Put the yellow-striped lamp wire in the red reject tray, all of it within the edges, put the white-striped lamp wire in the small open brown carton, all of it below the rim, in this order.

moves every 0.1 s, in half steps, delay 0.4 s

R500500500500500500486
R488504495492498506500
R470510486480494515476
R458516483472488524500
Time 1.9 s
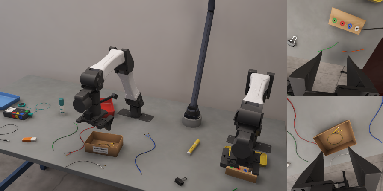C526 R454680530501600500590499456075 L587682466499600501590501457075

R452516486464484530479
R450512490457480535500
R452510493457478535500
R456530498467478528500
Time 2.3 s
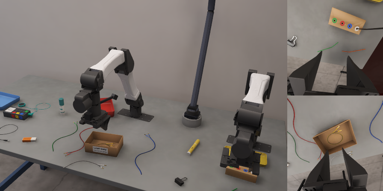C526 R454681529500600499590499456040 L587682466499600501590501457075

R461560502481482516500
R467568501490488507500
R472558499
hold
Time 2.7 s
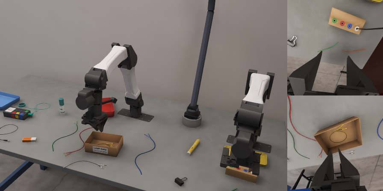C526 R450684531491599487593503462019 L587682466499600501590501457075

hold
R490520489
R489536488496496502500
R486556487495496503500
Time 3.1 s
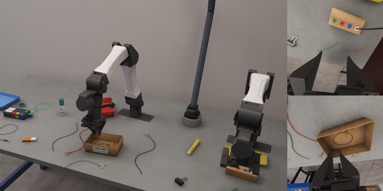C526 R447692533487598482594506467019 L587682466499600501590501457075

R488580495
R490596503499498498500
R492594506501498497500
R493580504
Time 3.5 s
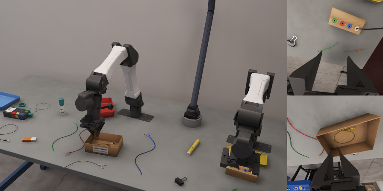C526 R445692531486597479594507467019 L587682466499600501590501457075

R494562501499498498500
R496548502499498498500
R498536501
R498536501499498498497
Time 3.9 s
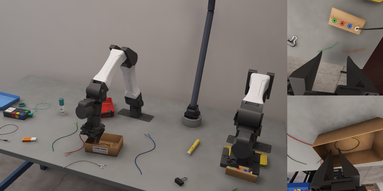C526 R445704533487597481594506468019 L587682466499600501590501457075

hold
R496534502500498500497
hold
R496534502500500500497
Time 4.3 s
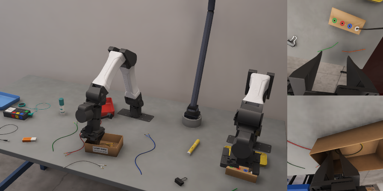C526 R445706533487597480595506468019 L587682466499600501590501457075

hold
R496534505503500501497
hold
R496534505503500501497
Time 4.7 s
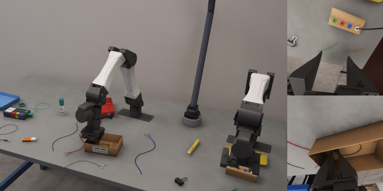C526 R445706533488597479595505468011 L587682466499600501590501457075

hold
R495534507
hold
hold
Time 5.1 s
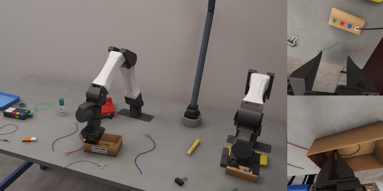C526 R445706532488597479595505468000 L587682466499600501590501457075

hold
R505498511504500500500
R514462513507500501500
R519428515509502500500
R522394516510506502500
R523356510508514503500
R526330502503522505500
R532318501499530507500
R537324515500538504500
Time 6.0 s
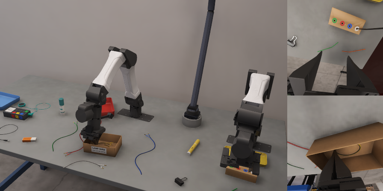C526 R446704533489598481595505469000 L587682466499600501590501457075

R530354554503548501500
R519388598505556497500
R511428640507558492500
R509458666507556487500
